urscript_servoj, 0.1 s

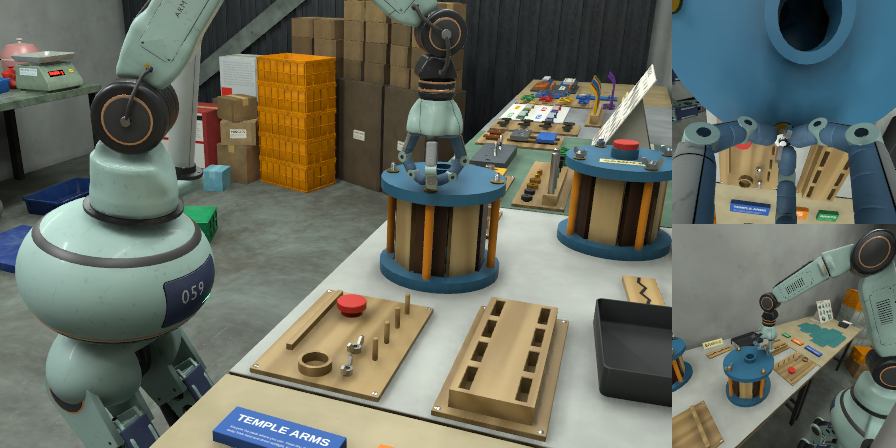R joints -23 19 104 -4 50 46, 422 185 190, -1 0 -100, 94 -33 0, 13, tips 0 -16 132, 12 7 131, -11 10 132. Torso joints 270. Base. Camera 698 -905 516, -36 87 -33, 92 38 0
servoj([-0.4100, 0.3230, 1.8167, -0.0749, 0.8780, 0.7958])
rq_move(231)
set_thumb([0.000, -0.016, 0.132])
set_index([0.012, 0.007, 0.131])
set_middle([-0.011, 0.010, 0.132])
set_torso([0.270])
set_base([0.000, 0.000, 0.0000])

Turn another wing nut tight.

servoj([-0.4126, 0.3236, 1.8195, -0.0819, 0.8772, 1.3265])
rq_move(228)
set_index([0.014, 0.008, 0.133])
set_middle([-0.014, 0.008, 0.133])
set_base([0.000, 0.000, 0.0003])
